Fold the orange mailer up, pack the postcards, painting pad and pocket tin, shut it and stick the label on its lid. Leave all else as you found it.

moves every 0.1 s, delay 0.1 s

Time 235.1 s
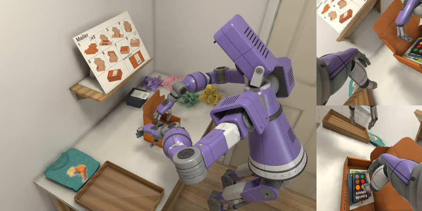C539 R509746512499600499412498453040t515520625i521574625m504574625r487575622e596696559 L486729458464593506568530434061t515491625i521416625m504415625r488415622e525661370

L508514493499497495500e525554487
L514514506501501494500e522556497
L519515517502504493500e518558506
L521511527503508493500e515557514
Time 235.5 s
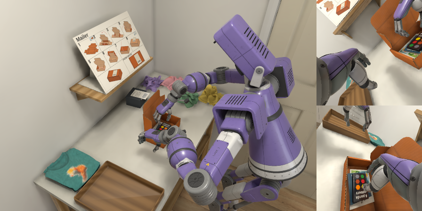C539 R509746512499600499412498453040t515520625i521574625m504574625r487575622e596696559 L490735457472596505572525435061t515491625i521416625m504415625r488415622e535683364

L523507535503511494500e511553521
L524503538504512495500e508546526
L524499539505513497500e506540527
L522496537505513498500e504533526
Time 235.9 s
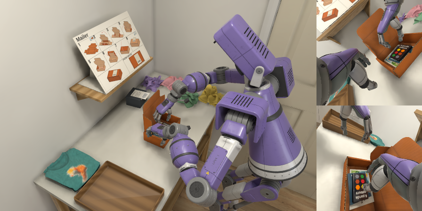C539 R509745512499600499412498453040t515520625i521574625m504574625r487575622e596696559 L500738472481597513563523426061t515491625i521416625m504415625r488415622e540705373

L520493533505512499500e502526525
L517493527504510499500e501519521
L513494520503508499500e501513516
L508496512502505500500
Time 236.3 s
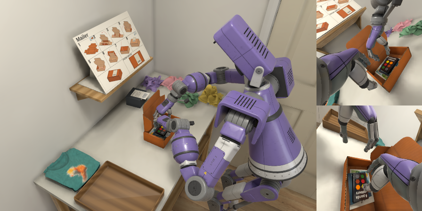C539 R509746512499600499412498453040t515520625i521574625m504574625r487575622e596697559 L508735485485596522551526418061t515491625i521416625m504415625r488415622e541717383

hold
hold
hold
R514494513499506503500t500495500i500505500m500505500r500505500 L506504509499500499500
